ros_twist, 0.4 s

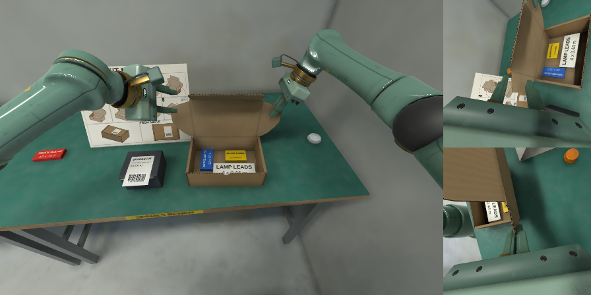R 650 -170 991, -1 42 -91, 100 0 -1, 2. L 571 132 1082, 67 -44 -60, -67 0 -74, 36. Base. Head 0 47. Camera 155 0 1351, 68 0 -73, 0 -100 0

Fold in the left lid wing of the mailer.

right_twist: {linear: {x: 0.000, y: 0.000, z: 0.000}, angular: {x: 0.00, y: 0.00, z: 0.00}}
right_gripper: {position: 0.000}
left_twist: {linear: {x: 0.046, y: 0.046, z: 0.000}, angular: {x: 0.00, y: 0.70, z: 0.02}}
left_gripper: {position: 0.036}
cmd_vel: {linear: {x: 0.000, y: 0.000}, angular: {z: 0.000}}
head: {pan: 0.00, tilt: 0.00}
